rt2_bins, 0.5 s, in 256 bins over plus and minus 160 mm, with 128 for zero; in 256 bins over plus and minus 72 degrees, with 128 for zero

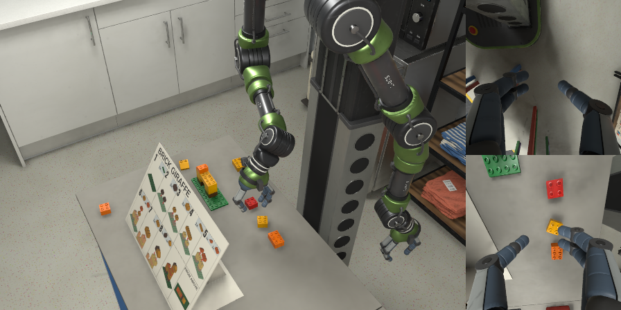R 196 78 894, 0 0 -100, -99 -11 0, 46, tips 0 -32 145, 12 31 147, -12 31 146. L -239 262 684, -2 0 -100, -99 13 2, 46, tips 0 32 145, 12 -31 147, -12 -31 147. Base. Camera 551 972 1985, -23 -70 -68, -95 33 -2

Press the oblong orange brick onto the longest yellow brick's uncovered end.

0 104 182 111 128 127 126 162 128 128 128 128 128 128 128 128 128 128 128 128 128 128 128 162 128 128 128 128 128 128 128 128 128 128 128 128
